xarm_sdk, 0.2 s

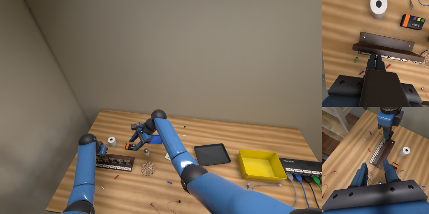R 572 73 235, -12 62 -78, 91 38 16, 44. L 592 272 119, 18 -3 -98, -25 -97 -1, 7. Base. Camera 111 -10 973, 70 -9 -71, -13 -99 0
right.set_servo_cartesian([571.8, 73.4, 234.8, 168.2, -37.2, 119.8])
right.set_gripper_position(395)
left.set_servo_cartesian([591.9, 271.9, 118.7, -179.3, -10.5, -14.7])
left.set_gripper_position(61)
base.move(0.0, 0.0, 0.0)

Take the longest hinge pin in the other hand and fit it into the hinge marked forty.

right.set_servo_cartesian([571.6, 73.4, 234.9, 168.2, -37.2, 119.8])
left.set_servo_cartesian([592.1, 272.0, 113.3, -179.4, -10.5, -14.7])
left.set_gripper_position(0)
base.move(-0.1, 0.0, 0.0)
